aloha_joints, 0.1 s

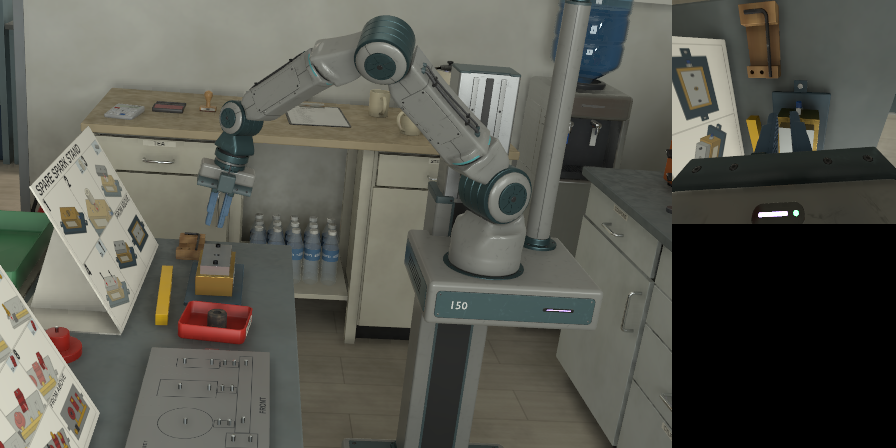R joints 67 41 -46 101 46 45 41, -28 -554 109, 0 -20 -98, -7 98 -20, 14. Torso joints 490. Base. Camera 1677 -465 734, -94 9 -34, 6 99 9
[1.171, 0.718, -0.803, 1.758, 0.800, 0.792, 0.723, 0.13, 0.490, 0.000, 0.000, 0.000]

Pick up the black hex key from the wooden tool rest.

[1.287, 0.664, -0.672, 1.772, 0.737, 0.695, 0.234, 0.13, 0.490, 0.000, 0.000, 0.000]
